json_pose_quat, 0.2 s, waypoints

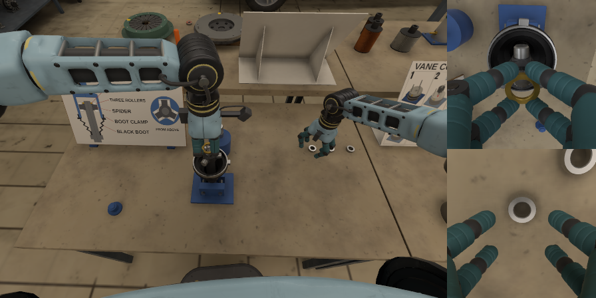R 523 -363 37, 0 1 -100, -75 -66 -1, 45, tips 19 -30 131, 19 31 131, -19 31 131, -19 -31 131. L 408 8 251, 0 0 -100, -100 9 0, 5, tips 19 11 131, 19 -10 130, -19 -10 131, -19 12 130. Base. Head -4 56. Camera 125 -7 661, 55 -4 -83, -8 -100 0
{"right": {"position": [0.523, -0.363, 0.037], "rotation": [0.004, -0.910, 0.414, -0.001], "gripper": 0.045, "thumb": [0.019, -0.030, 0.131], "index": [0.019, 0.031, 0.131], "middle": [-0.019, 0.031, 0.131], "ring": [-0.019, -0.031, 0.131]}, "left": {"position": [0.408, 0.008, 0.251], "rotation": [0.002, 0.675, -0.738, 0.001], "gripper": 0.005, "thumb": [0.019, 0.011, 0.131], "index": [0.019, -0.010, 0.130], "middle": [-0.019, -0.010, 0.131], "ring": [-0.019, 0.012, 0.130]}, "base": [0.000, 0.000, 0.000], "head": [-0.078, 0.979]}

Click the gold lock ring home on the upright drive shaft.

{"right": {"position": [0.522, -0.363, 0.026], "rotation": [-0.002, -0.910, 0.414, 0.002], "gripper": 0.037, "thumb": [0.019, -0.025, 0.131], "index": [0.019, 0.023, 0.130], "middle": [-0.019, 0.024, 0.130], "ring": [-0.019, -0.024, 0.130]}, "left": {"position": [0.408, 0.008, 0.239], "gripper": 0.000, "thumb": [0.019, 0.006, 0.129], "index": [0.019, -0.005, 0.128], "middle": [-0.019, -0.002, 0.128], "ring": [-0.019, 0.007, 0.128]}}
